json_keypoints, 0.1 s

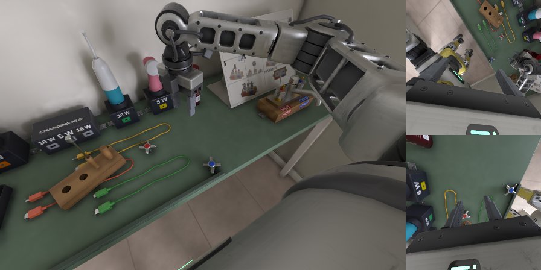R 455 -180 150, 0 -1 -100, -93 -36 1, 47. L 260 70 528, 0 0 -100, 68 -73 0, 110. Base. Head -30 50. Camera 106 -39 470, 55 -32 -77, -51 -86 0
{"right": {"points": [455.6, -179.1, 269.5, 486.4, -167.6, 149.3, 423.8, -192.1, 149.7]}, "left": {"points": [259.6, 69.9, 648.2, 304.5, 22.5, 528.3, 215.6, 117.4, 528.1]}, "base": [0.0, 0.0, 0.000], "head": [-0.531, 0.877]}

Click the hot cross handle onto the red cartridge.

{"right": {"points": [461.4, -125.7, 264.5, 493.7, -112.7, 144.3, 428.1, -140.2, 144.7]}, "left": {"points": [259.8, 69.9, 648.0, 304.6, 22.4, 528.1, 215.7, 117.3, 527.8]}}
